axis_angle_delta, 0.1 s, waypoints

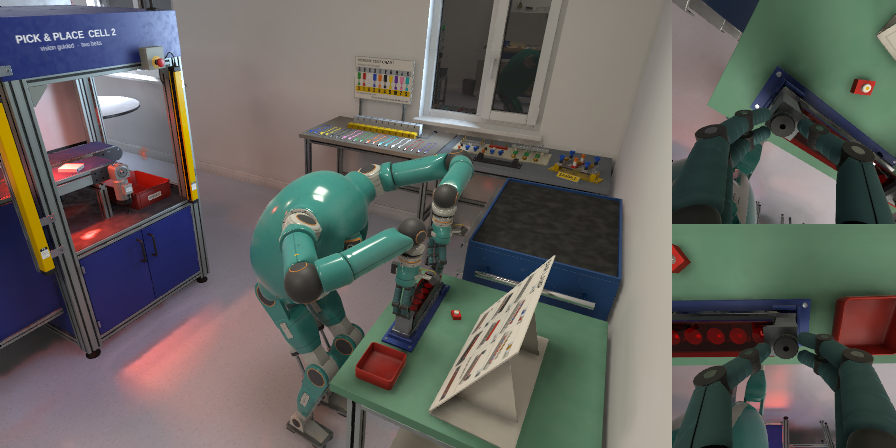R 437 -249 104, 1 0 -100, 6 -100 0, 29, tips 0 -23 145, 12 23 147, -12 23 147. L 435 9 102, 0 0 -100, 57 -82 0, 29, tips 0 24 145, 12 -22 147, -12 -23 147. Base. Camera 773 -1204 874, -45 77 -46, 86 51 1

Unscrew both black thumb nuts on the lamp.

right position: 0.1 0.0 0.0; rotation: 0.02 0.00 -1.00 28.5; gripper: 2.9; thumb: 0.0 0.1 0.0; index: 0.0 0.0 0.0; middle: 0.0 0.0 0.0
left position: 0.0 0.0 0.0; rotation: 0.00 0.00 -1.00 28.5; gripper: 2.9; thumb: 0.0 0.0 0.0; index: 0.0 0.1 0.0; middle: 0.0 0.0 0.0
base: 0.0 0.0 0.0
